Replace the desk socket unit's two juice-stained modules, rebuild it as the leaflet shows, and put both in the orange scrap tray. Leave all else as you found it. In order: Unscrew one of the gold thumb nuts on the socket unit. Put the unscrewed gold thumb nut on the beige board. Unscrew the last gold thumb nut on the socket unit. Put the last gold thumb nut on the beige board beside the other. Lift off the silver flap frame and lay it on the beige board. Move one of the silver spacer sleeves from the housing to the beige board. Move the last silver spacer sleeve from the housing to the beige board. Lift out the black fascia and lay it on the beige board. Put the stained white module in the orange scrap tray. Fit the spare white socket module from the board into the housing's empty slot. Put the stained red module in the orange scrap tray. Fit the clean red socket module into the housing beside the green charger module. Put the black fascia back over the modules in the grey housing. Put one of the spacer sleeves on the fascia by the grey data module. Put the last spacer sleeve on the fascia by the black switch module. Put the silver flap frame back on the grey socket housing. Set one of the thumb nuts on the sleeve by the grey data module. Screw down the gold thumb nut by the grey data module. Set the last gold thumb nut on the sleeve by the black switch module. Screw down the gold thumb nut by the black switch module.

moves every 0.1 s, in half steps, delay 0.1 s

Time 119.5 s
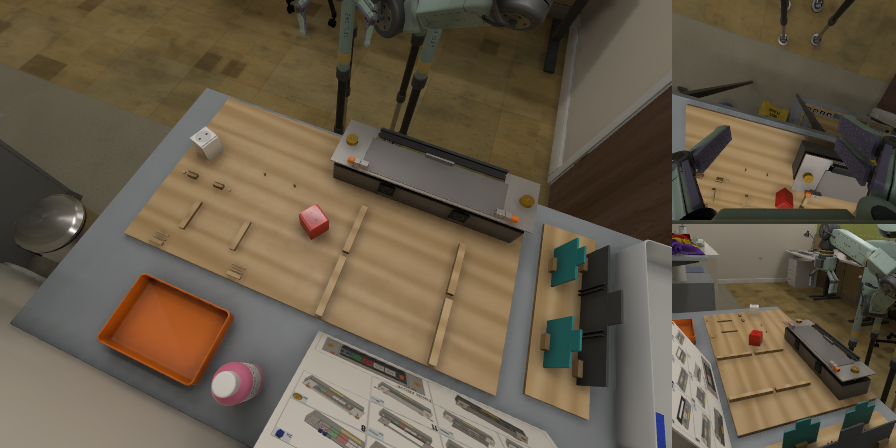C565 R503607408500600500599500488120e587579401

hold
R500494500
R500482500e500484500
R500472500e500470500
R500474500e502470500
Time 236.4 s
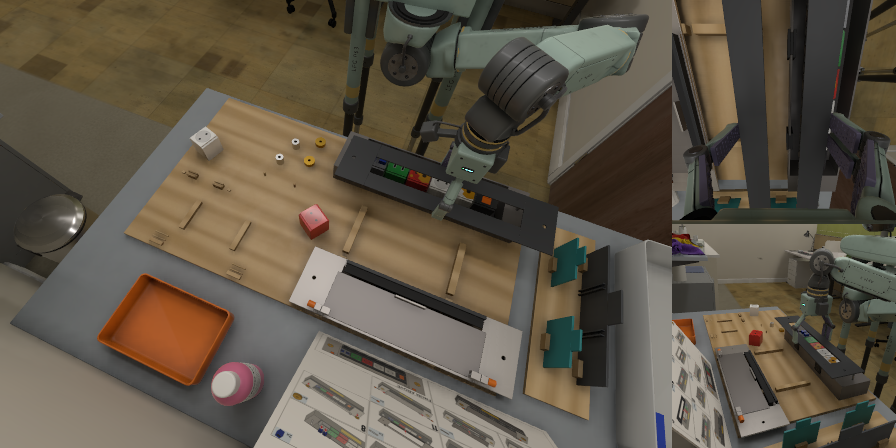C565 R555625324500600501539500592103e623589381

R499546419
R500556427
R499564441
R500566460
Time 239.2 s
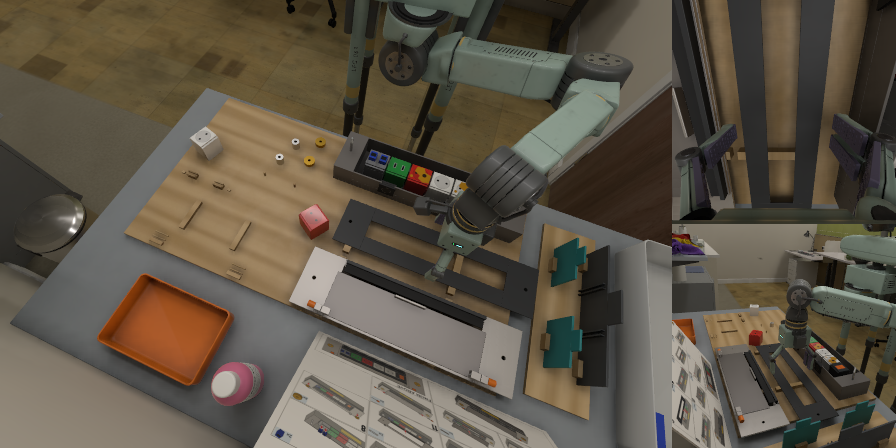C565 R555642305497600501539501592107e619599368

R522438541508500514460
R529446553506500517461e528476562
R534458562506500517500e530476574
R536464567508500516500e532496573
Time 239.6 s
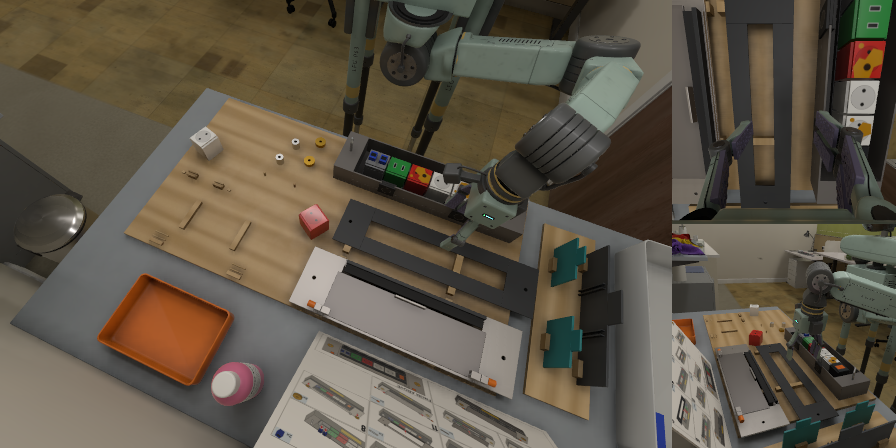C565 R560630314486599505539501592072e623596376

R538472571508500516500e531512570
R540488571508500516500e529504583
R540506571508500516500e525502587
R532520561508500514500
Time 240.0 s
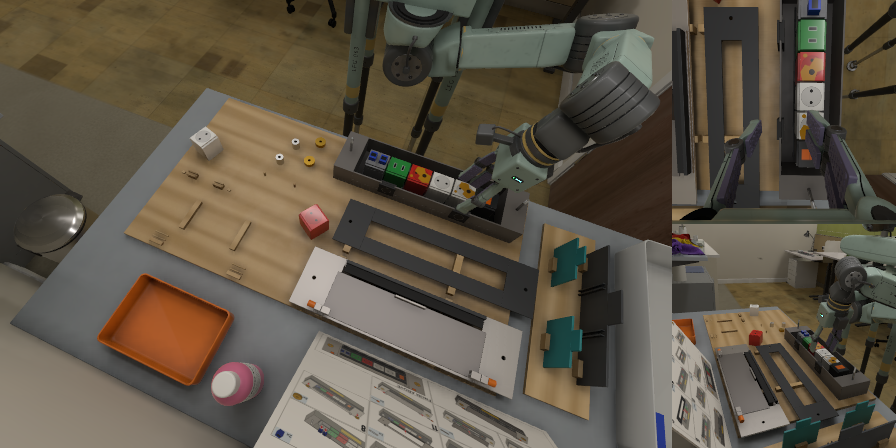C565 R568626328475596509538501592056e629595392

R523528545507500512500
R512526521
R505520509
R500510500
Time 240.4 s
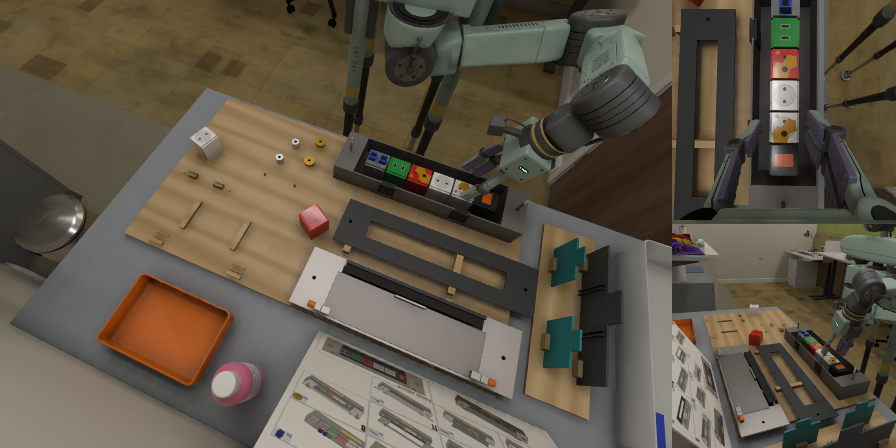C565 R573631336468594512538501592056e633601404

R500504500
R500502500
hold
hold
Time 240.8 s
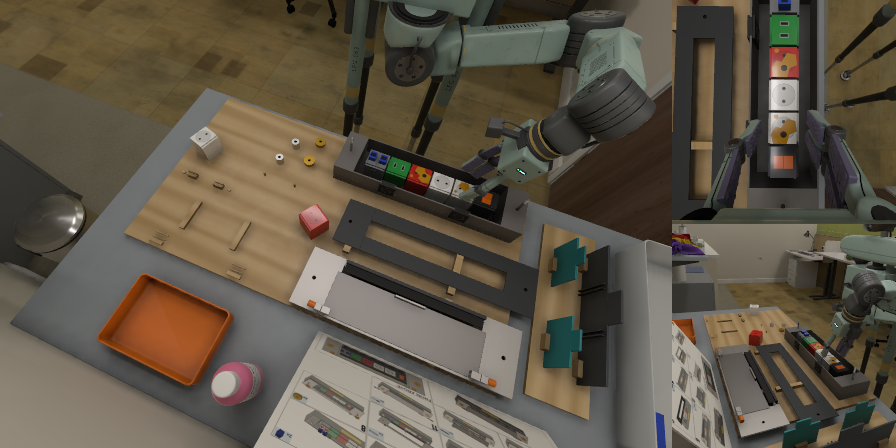C565 R573632336468594513538500592056e633601404

hold
R500508500500502500500
R500518500
R499532498
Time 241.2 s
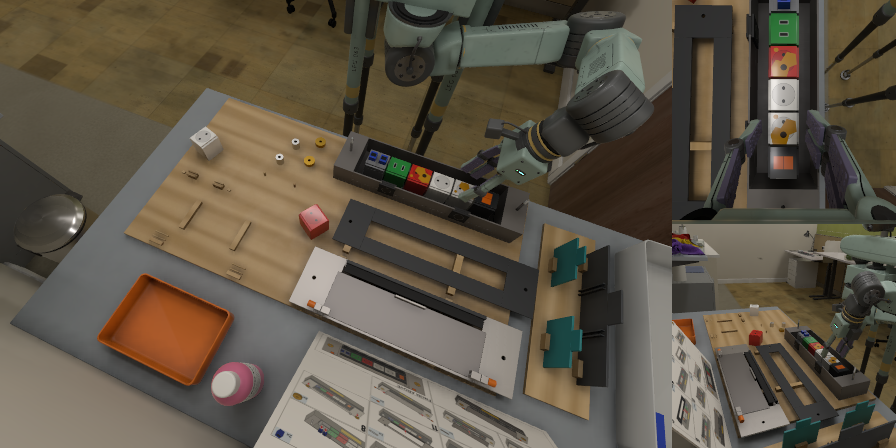C565 R573633336468594513539500592056e633602404

R500538500
R498534501
R500524500500502500500
R500512500
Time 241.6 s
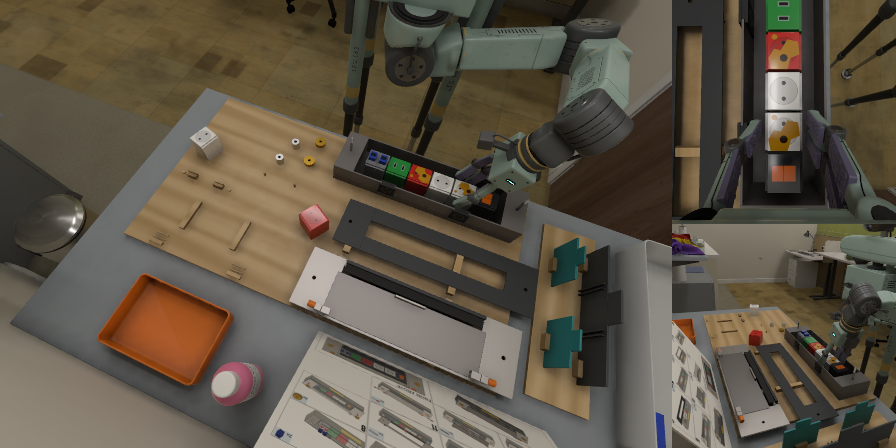C565 R572640336468594513539500592056e634606404

R500504500500500500500
hold
R500500500500500500484
hold
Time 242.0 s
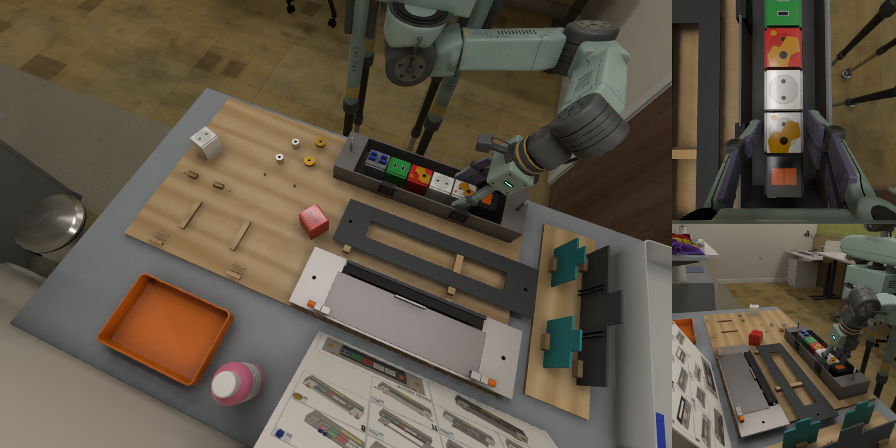C565 R572641336468594513540500592056e634607404

hold
hold
hold
hold
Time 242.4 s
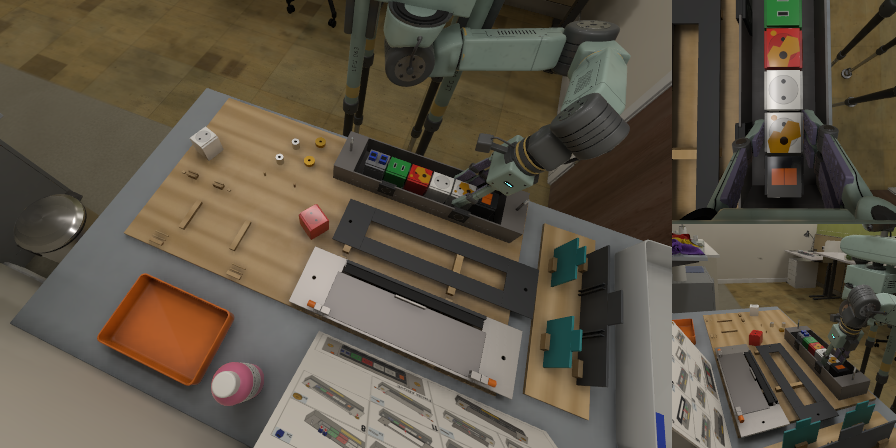C565 R572641336468594514540500592044e634607404

R500500500500500500495
hold
hold
hold
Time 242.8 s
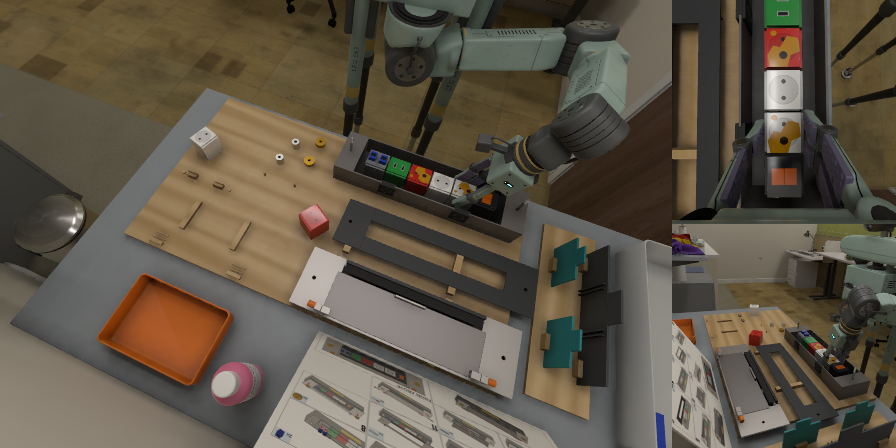C565 R572641336469594514540500592044e634607404

hold
R500492500
R500482500
R500470500
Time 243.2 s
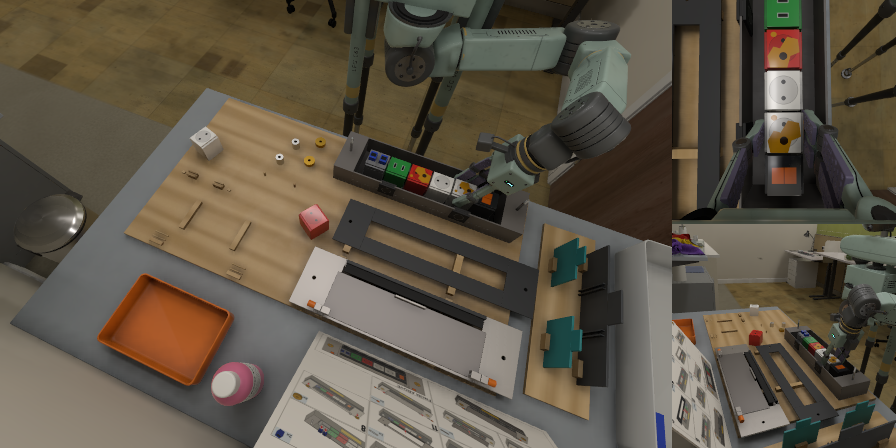C565 R572640336469594514540500592044e634606404

R500458500
R500444500e492464497
R495438498500498500500e489458493
R473446487499490498500
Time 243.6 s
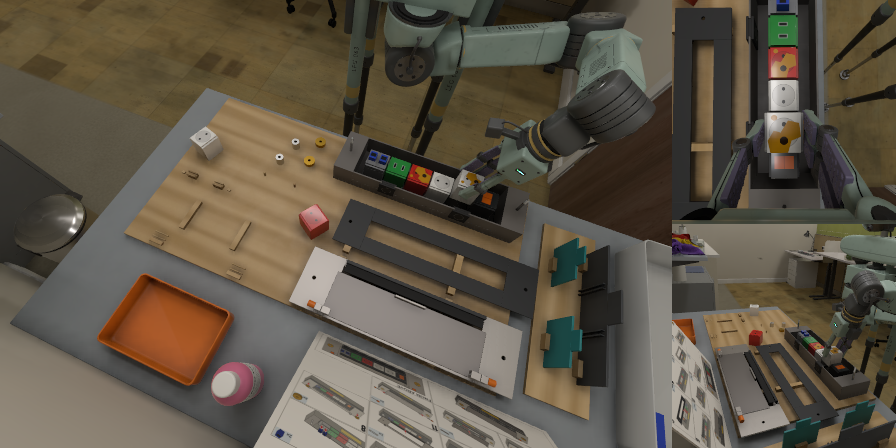C565 R572630336469594513540500592044e633602403

R447458473500482496500
R420472460500476496500
R404486451500472496500
R397496447499470496500e463462426
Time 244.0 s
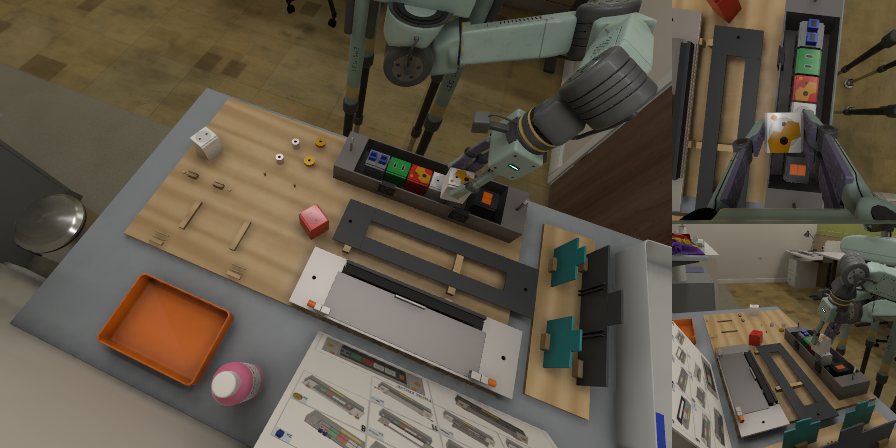C565 R560622330470595510527499596044e629591396

R397500447499470496500e464484417
R397500447497470499500e461502408
R398502447497470499500e456512406
R396502445497470499500e446512403
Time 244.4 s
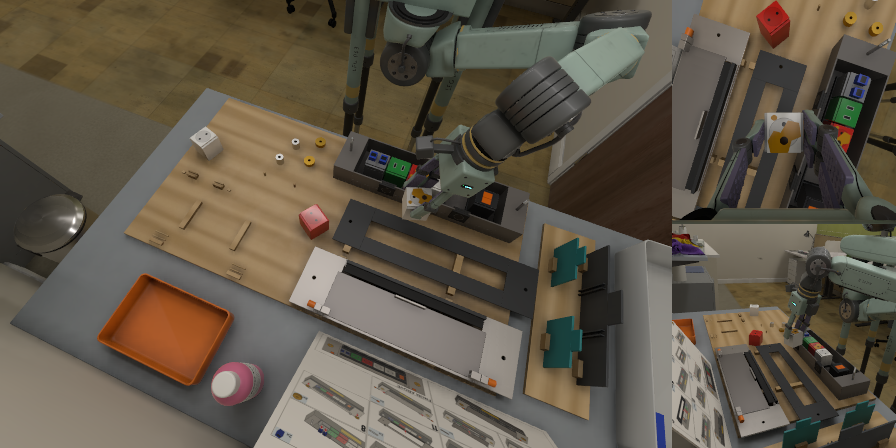C565 R538622319471596503506498600044e621586379

R397502447497470499500e439512408
R394502446497470499500e431502413
R397502447497470499500e426506417
R397502447497468499500e421498427
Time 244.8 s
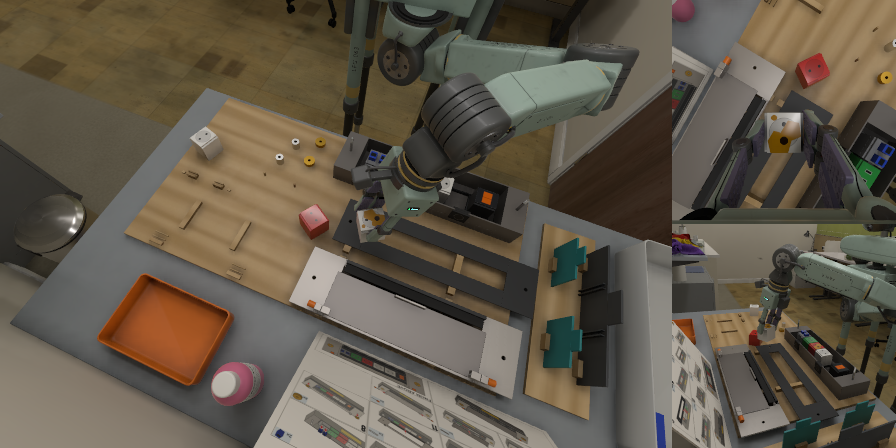C565 R517622308473596497484499599044e608588359

R398502447496468501500e417502433
R398502447496470501500e415506438
R398504447496470501500e409498447
R396502445496470501500e402502450
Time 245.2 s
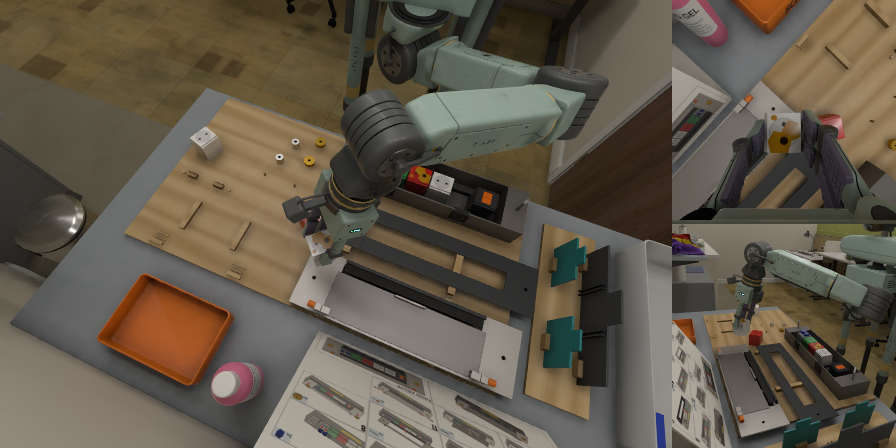C565 R495622297475596490463500593044e590588345

R396500445496470501500e399512453
R398504447497470503500e398508462
R396504445495470504500
R396502445495470504500
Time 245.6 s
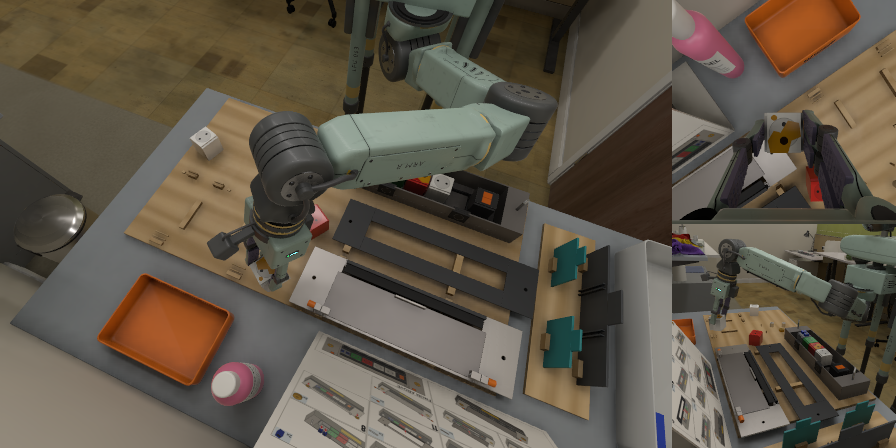C565 R474622286477596484444500583044e568589335

R396502445495470504500
R396506445495468504500
R401510448493470505500
R415518455493474505500
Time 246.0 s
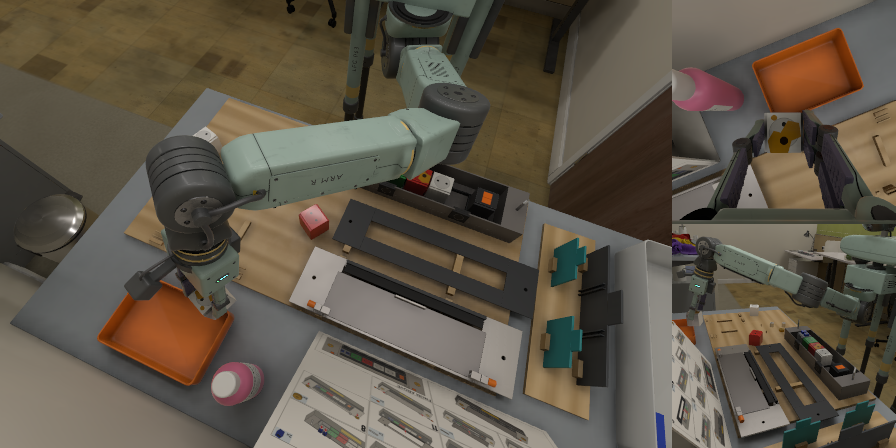C565 R452623275479595478427500569044e544588332

R435528465495478504500
R463530476497486503500
R484526487
R498516494498498501500
